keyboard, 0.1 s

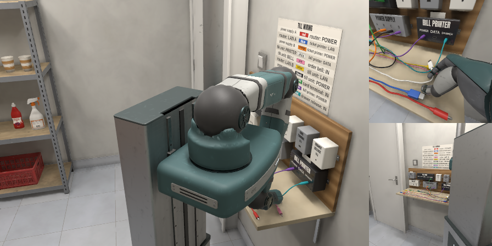R 278 764 931, -15 79 60, 97 0 24, 13, tips 16 26 124, 15 67 125, 6 43 74. Base. Camera 1664, -1 41 91, 100 3 0

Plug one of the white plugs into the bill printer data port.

> d3 r8 s11 k1 e1 x1
